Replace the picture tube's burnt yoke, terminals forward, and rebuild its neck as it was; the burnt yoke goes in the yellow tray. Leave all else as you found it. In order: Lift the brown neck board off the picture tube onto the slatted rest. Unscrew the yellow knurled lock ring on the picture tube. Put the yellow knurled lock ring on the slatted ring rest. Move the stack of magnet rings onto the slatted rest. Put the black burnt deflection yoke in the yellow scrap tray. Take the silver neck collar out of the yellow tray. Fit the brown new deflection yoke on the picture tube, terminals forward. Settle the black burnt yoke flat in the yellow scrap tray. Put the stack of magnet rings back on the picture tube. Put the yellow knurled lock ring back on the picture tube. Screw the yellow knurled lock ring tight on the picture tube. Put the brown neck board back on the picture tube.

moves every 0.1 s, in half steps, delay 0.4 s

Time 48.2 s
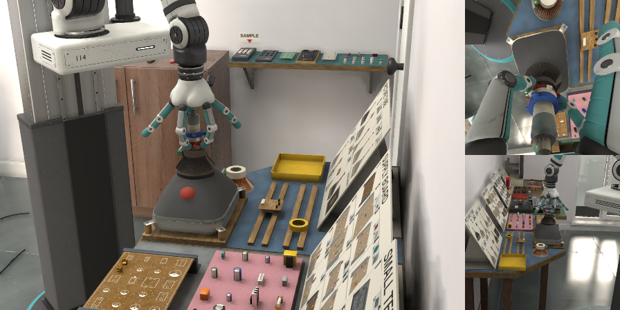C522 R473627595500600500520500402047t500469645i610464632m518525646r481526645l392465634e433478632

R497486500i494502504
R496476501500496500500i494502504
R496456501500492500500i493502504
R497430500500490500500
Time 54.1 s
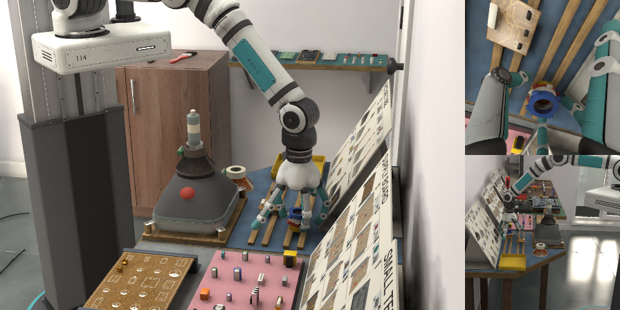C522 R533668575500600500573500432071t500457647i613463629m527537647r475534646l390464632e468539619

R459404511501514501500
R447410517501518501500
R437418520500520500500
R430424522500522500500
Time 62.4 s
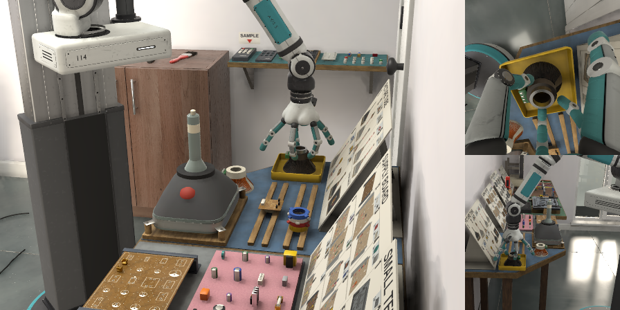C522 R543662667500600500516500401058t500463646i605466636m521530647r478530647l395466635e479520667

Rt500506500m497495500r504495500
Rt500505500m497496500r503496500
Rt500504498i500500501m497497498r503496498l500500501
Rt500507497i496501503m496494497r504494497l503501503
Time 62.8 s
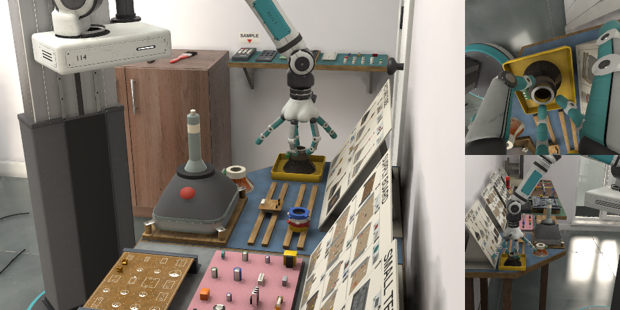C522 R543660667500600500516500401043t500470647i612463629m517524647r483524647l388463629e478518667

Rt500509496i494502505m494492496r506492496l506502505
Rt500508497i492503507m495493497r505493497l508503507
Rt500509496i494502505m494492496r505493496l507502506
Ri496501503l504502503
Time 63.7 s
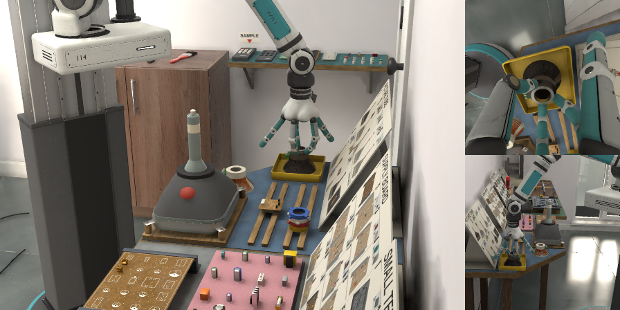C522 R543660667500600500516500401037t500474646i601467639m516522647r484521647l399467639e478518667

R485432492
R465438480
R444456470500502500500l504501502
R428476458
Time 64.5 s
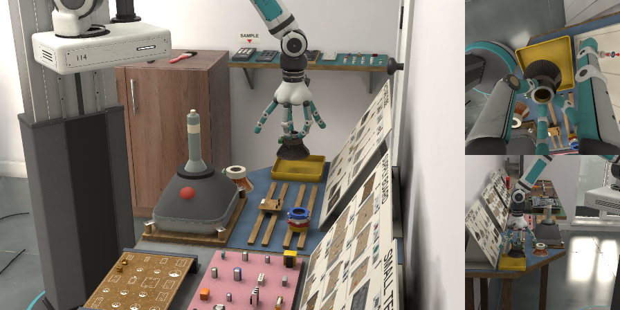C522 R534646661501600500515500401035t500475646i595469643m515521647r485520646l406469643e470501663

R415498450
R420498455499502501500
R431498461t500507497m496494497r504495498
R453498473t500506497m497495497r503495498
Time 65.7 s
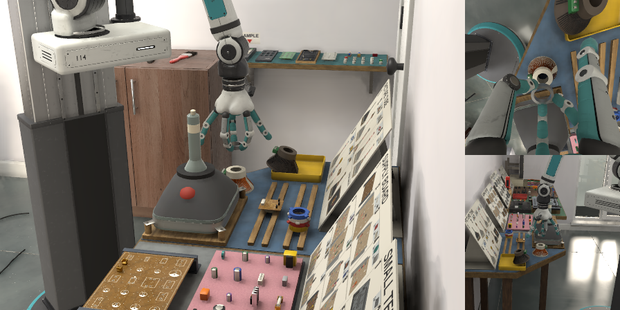C522 R497646639500600500513500401035t500474646i595469643m516521647r485520647l410471645e458489650

R499528499
R497550497500498500500
R497564497
R499554499501498499500
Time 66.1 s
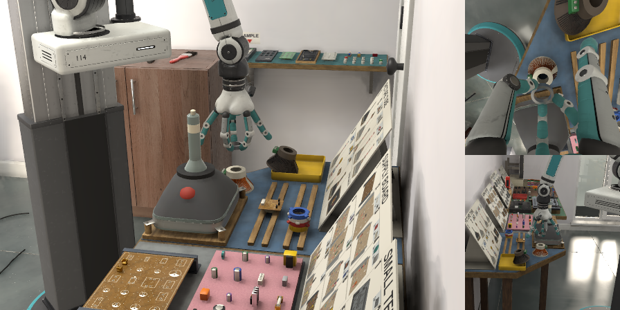C522 R497647639500600500513500401035t500474646i595469643m516521647r485520646l409470645e459490650

R497534500i504499497m497496498
R497516500t500502499i502500499m499499499r501499499
R496506501t500499500i501500500m500501500r500501500
hold
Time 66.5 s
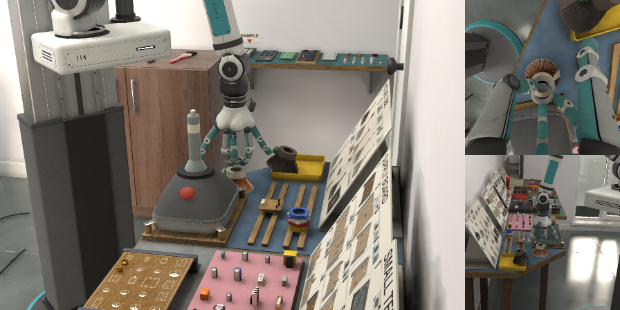C522 R497659639500600500514500401035t500474646i595469643m516521647r485520646l409471645e466500648

Rt500499500m501502501r499501501
Rr498502501
Rt500497500i503499498m503505501r497504501l496499498
Rt500493500i508497495m506509501r494508501l490497494
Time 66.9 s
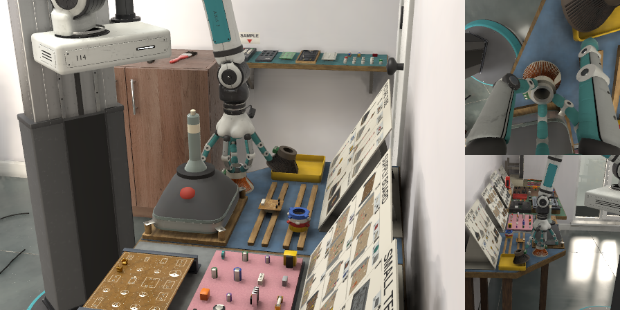C522 R497661639501600500514500401036t500472647i595469643m516521646r485520646l409471645e467501647

Rt500489499i512496491m509513501r491513501l487496492
Rt500492500i511496491m510514501r489515501l486495490
Rt500496500i506498495m505507500r491512501l487496490
Ri504499496m500501500r498502500
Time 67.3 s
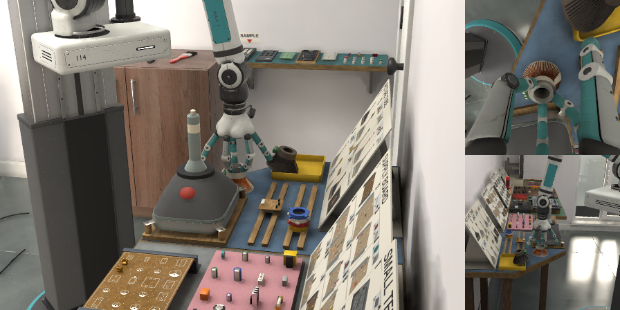C522 R497661639500600500514500401040t500469647i598468641m516522645r485521645l406470643e467501647

Rt500501500i504499497m498498500r502497500l494498495
R497498500l496499497
R497502500m499498500
R499506501i504499496
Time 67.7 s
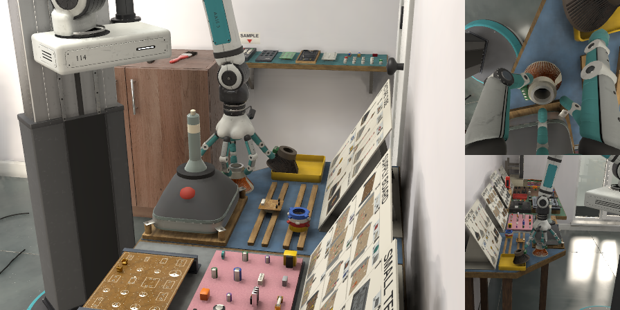C522 R497662639500600500514500401065t500461647i604466637m524533647r475534646l390464631e467502647

R499508501i504499496
R497506500t500504500i505498495m498498500r502498500
R497504500t500505500m496495500r504495500
Rt500505500m497496500r506492500
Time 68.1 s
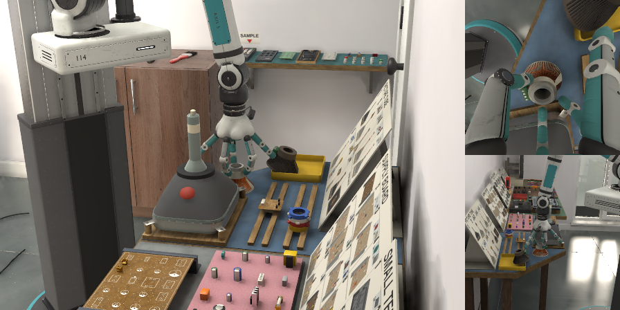C522 R497663639500600500514500401060t500462647i608465634m523531647r478531646l387464629e468503647

Rt500505500m497496500r503496500
Rt500505500m500499500r501499500
Rt500504498i503499497m498496498r502497498
Rt500511495i500501500m494491496r506491496l503501503
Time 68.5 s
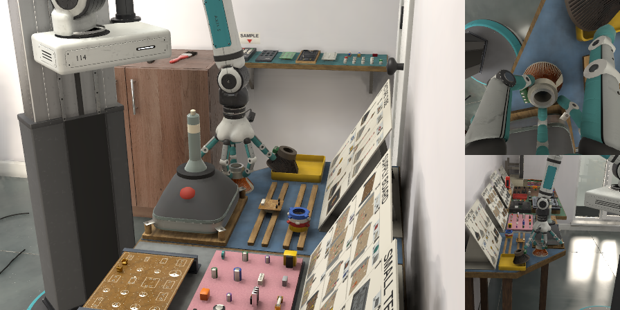C522 R497664639500600500514500401050t500467647i610464632m520528647r481526647l387464629e468504647

Rt500517491i497501503m489486493r510485492l506502505
Rt500518491i494502505m489485493r511485492l507502506
Rt500518491i494502504l506502505
Ri495502504l506502505
R497490500i495502504l506502505
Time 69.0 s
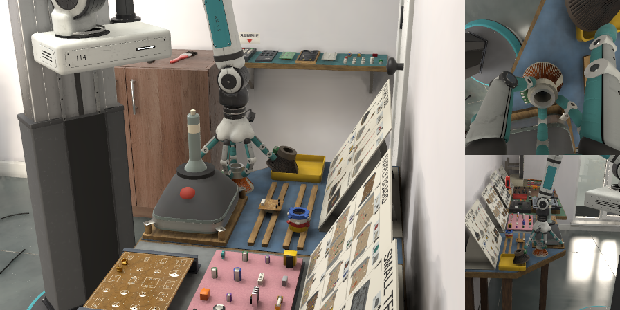C522 R497664639500600500514500401047t500469646i607465635m519526646r482525646l391465633e468504647

R497478500i493502504l506502504
R499456499i497501502l505501503
R496432496
R490410490t500518492i497501501m489486493l504501503
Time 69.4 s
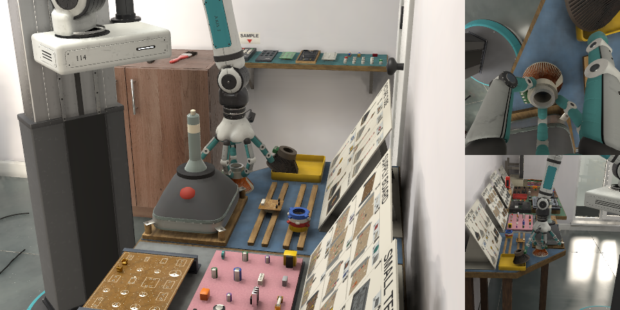C522 R497664639500600500514500401046t500470646i602467638m519526646r482525646l396467637e468503647

R487400480i497501502l505502503
R481400471
R477404461i496501502l500500499
R473408454i498500501l501500500
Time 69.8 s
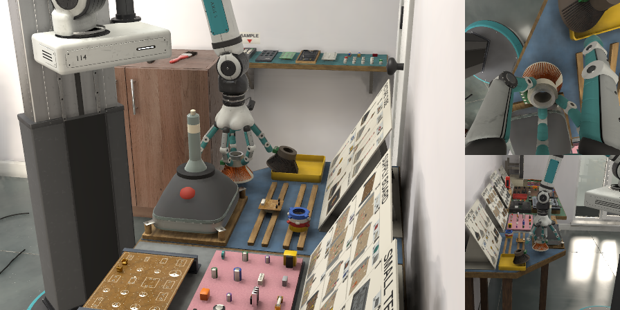C522 R496650637500600500514500401046t500470646i598468641m519526646r482526646l401468641e460492648

R471410451499502501500i499500500l502501501
R471410448i499500500l505501502
R471410448
R469410449i497501501l503501501
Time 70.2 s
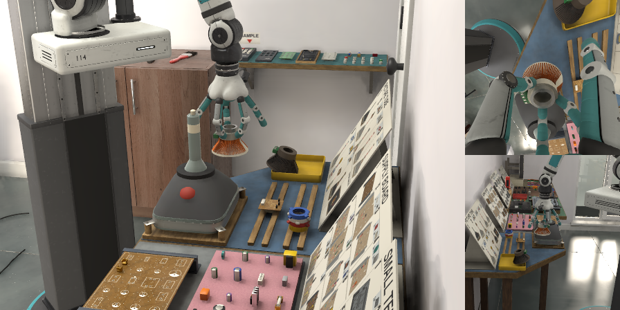C522 R492629629501600500514500401046t500470646i593470644m519526646r482525646l405469642e444478648

R471410451
R469414447i497501501l501501501
R467422438500502500500
R461438432
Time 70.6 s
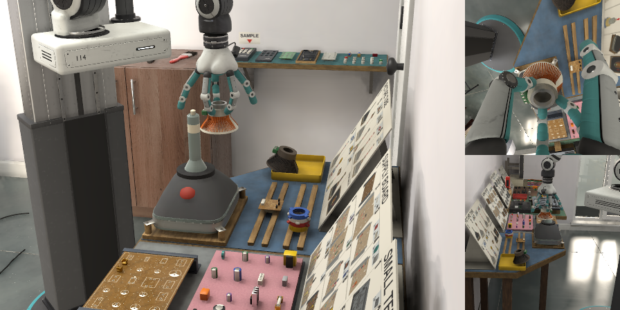C522 R486609618501600500514500401046t500470646i592470644m519526646r482525646l410470644e428469650

R460456428
R465476439
R477490458
R485496478
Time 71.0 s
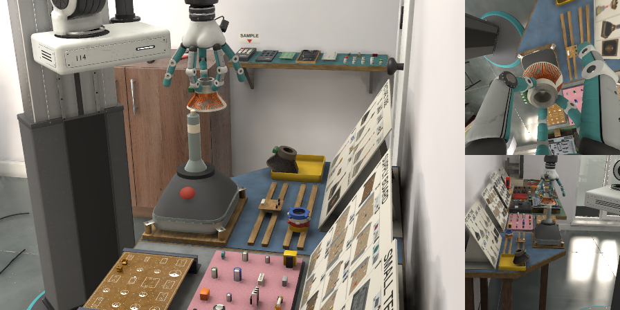C522 R478592602501600500513500401046t500470646i589471645m519526646r482525646l411471645e416465652

hold
R496496498499500501500
hold
hold
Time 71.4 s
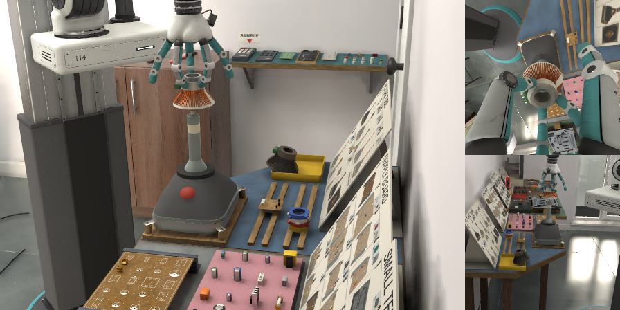C522 R473590594501600500513500401046t500470646i589471645m519526646r482525646l411471645e415465650

hold
hold
hold
hold
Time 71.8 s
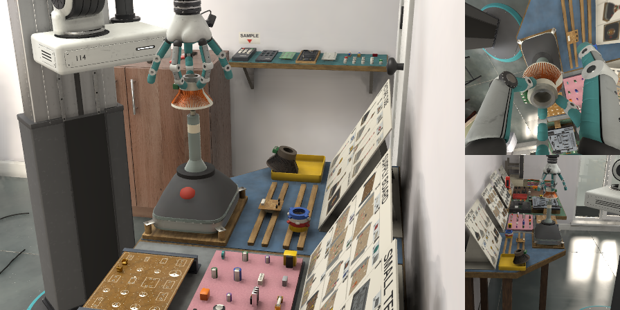C522 R473590594500600500513500401046t500470646i589471645m519526646r482525646l411471645e415465650

R496498501
hold
R496496501
hold
R496496501
R496498501
R496508501
R496522501
R497544500m488486493
R497560500
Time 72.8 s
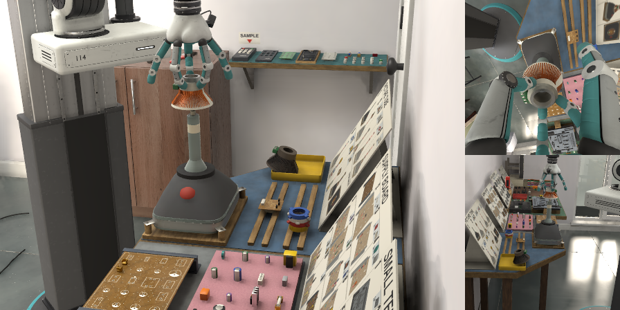C522 R473590594500600500513500401046t500470646i589471645m519526646r482525646l411471645e415465650

R497558500
R497546500
R496536501
R496534501
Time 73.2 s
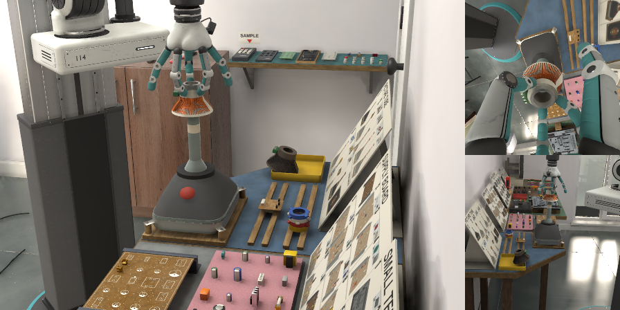C522 R473600594500600500513500401046t500470646i589471645m518526646r482525646l411471645e420468645

R496546501
R497560500
R497570500
R497570500
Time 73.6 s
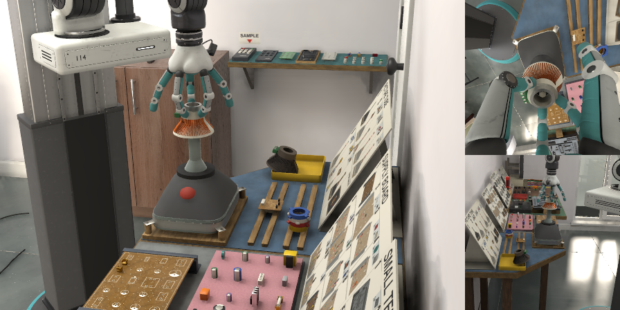C522 R473609594500600500513500401046t500470646i589471645m518526646r482525646l411471645e425471640

R496552501
R496532501t500514494m491489494r508490495
R496514501t500505498m497496498r503496498
R496504501t500499500m500501500r500501500
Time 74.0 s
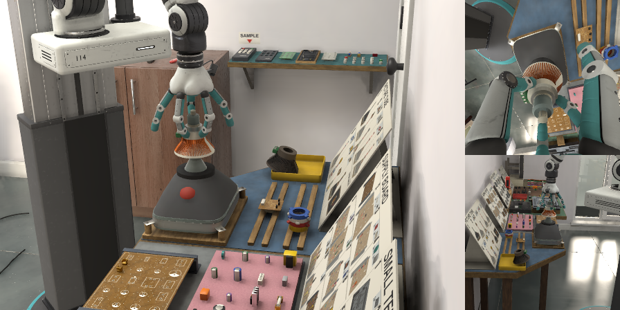C522 R473624594500600500513500401046t500470646i589471645m518526646r482525646l411471645e433478633

hold
R497500500t500499500m500501500r500501500
Rr499500500
Rt500497500m502502500r498502500
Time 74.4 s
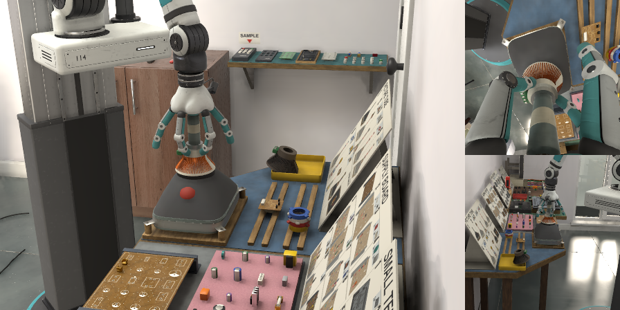C522 R473630594500600500513500401049t500468646i589471645m519527647r481526646l411471645e435480630

Rt500496500m503503500r497503500
Rt500496500r498503500
Ri510497495l490497495
Ri516495491l485495491
R497496500t500498500i514496492m501501500r499502500l482494488
R497486500t500495500i513496491m503503500r497504500l485495489
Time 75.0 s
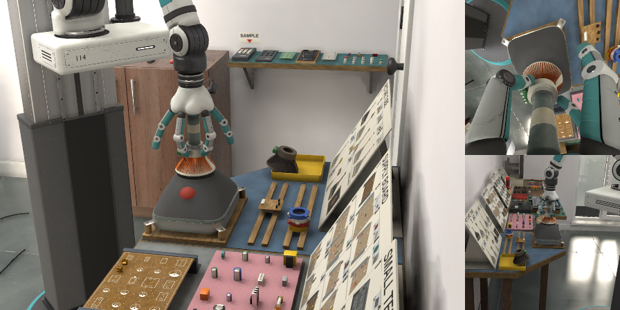C522 R473631594500600500513500401057t500464646i589471645m521530647r479529646l411471645e435480630

R496470501i510497492l490496492
R497442503i509497493l494498495
R499418501
R499402501
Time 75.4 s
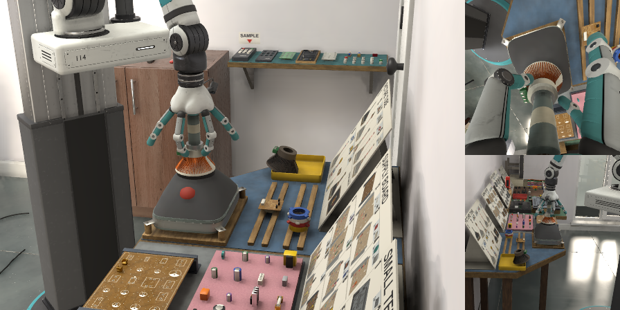C522 R473629594500600500513500401061t500461646i604467637m523532647r477531647l394466635e435480631

R499398501l499500499
R507414507
R518436519
R538464541l498499498
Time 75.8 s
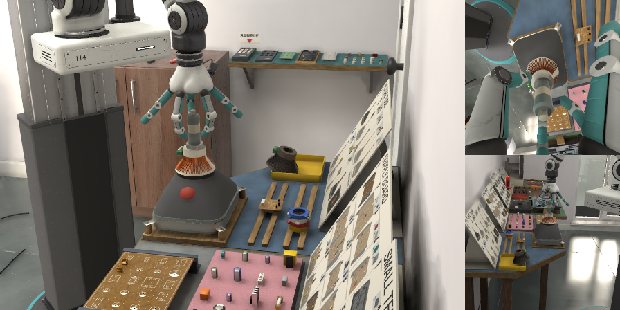C522 R473613594500600500513499401068t500458646i612464630m525534647r475534647l388464630e426472639

R556488560
R567508572
R570522575l499500499
R567534572
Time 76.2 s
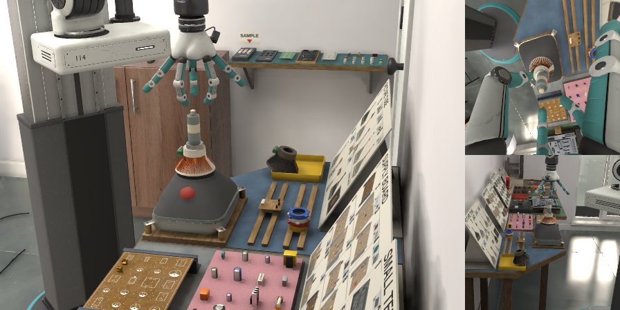C522 R480598601500600500513500401068t500458646i613464629m525534647r475534647l388464630e420467648

R564542569501500501500
R566548567503500506500
R568550568503500509500
R566550567501500513500
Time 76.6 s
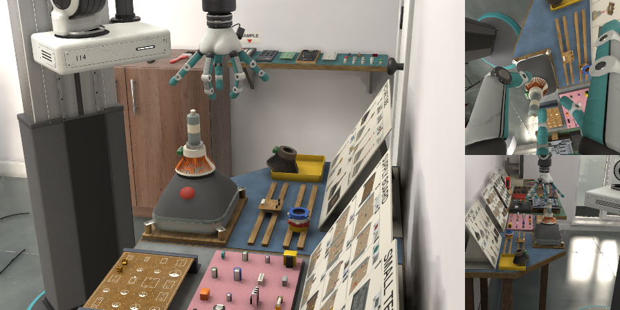C522 R495604617499600499513500401068t500458646i613464629m525534647r475534647l387464629e429470650

R566548567502500514500
R566548567502500514500
R566548567502500514500
R564552566501500513500
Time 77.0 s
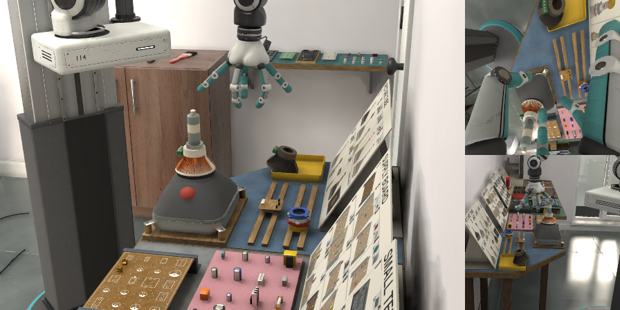C522 R511616632490599500512501401068t500458646i613464629m525534647r475534647l387464629e446479652

R560558564502500511500
R553566563503500509500
R548572557500500506500
R537574548
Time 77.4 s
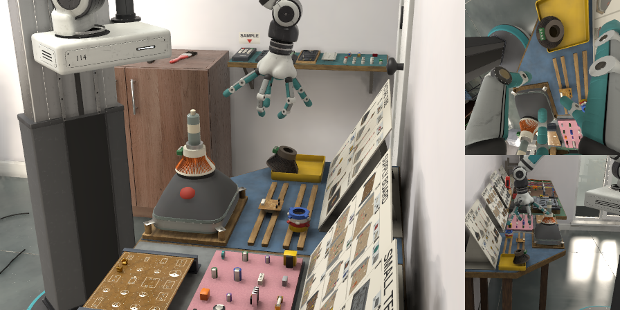C522 R524626645479598501512503401068t500458646i613464629m525534647r475534647l387464629e463494657

R527570541
R516550529501500499500
R508530517
R501512507
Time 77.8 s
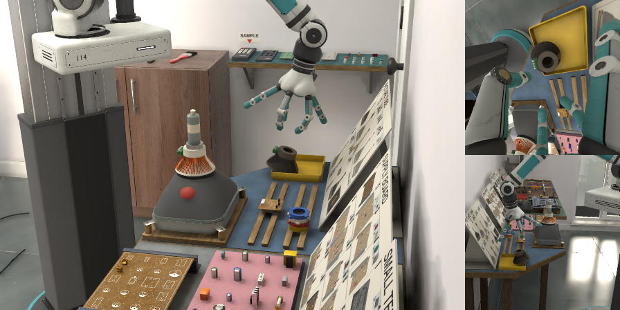C522 R535642658473596501512504401068t500458646i613464629m525534647r475534647l387464629e476512662

R499502501
hold
hold
hold
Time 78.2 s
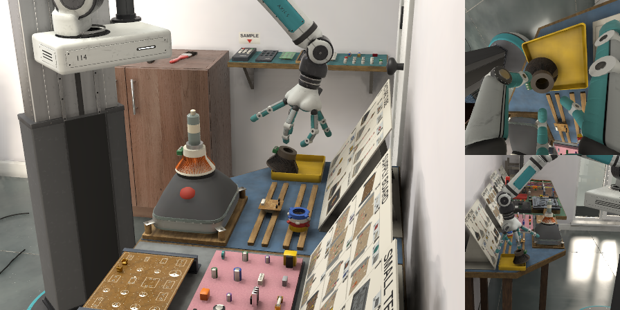C522 R538650662473596502512505401068t500458646i613464629m525534647r475534647l387464629e479520664

R494504500503500500500t500501500m499499500r501499500
R493514498504500502500t500505499i499500501m497496499r503496499l502500502
R489530497506500503500t500501500i500500499m499499500r501499500l501500500
R485538498507502504500t500504499i499500501m497496499r502497499l502500502
R486534500t500499500i500500499m500501500r500501500l500500499
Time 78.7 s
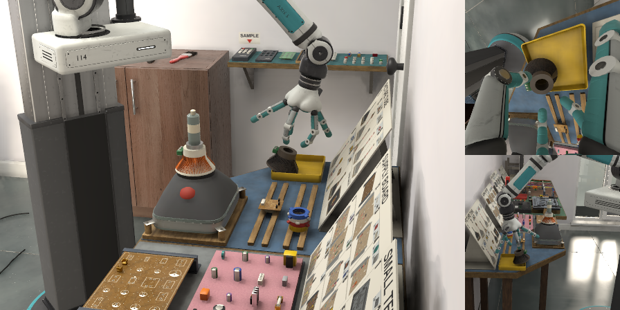C522 R537651662474596503512506401068t500458646i613464629m525534647r475534647l387464629e479520664

R490522501503500500500t500500501m499499500r500499500
R493510501t500503501m498497501r502497501
R494502500t500507501m496494501r504494501l497499497
Rt500510500m494492500r506492500
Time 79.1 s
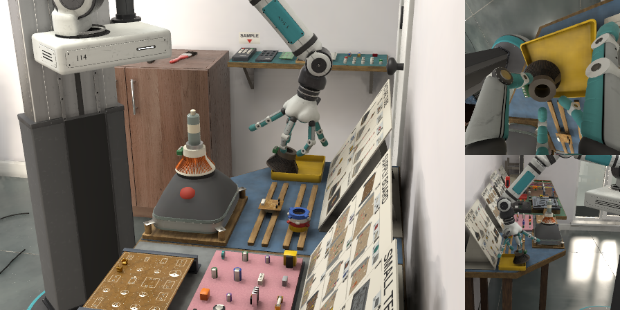C522 R535658662471595507511510401061t500461646i611464631m522531646r477531646l390464632e481526662

Rt500505500m497495500r503496500
Rt500500499m499498500r503496500
Rt500508497i503499497m495493497r503495498l498499498
Rt500516493i500500499m491488494r507490495l501500501
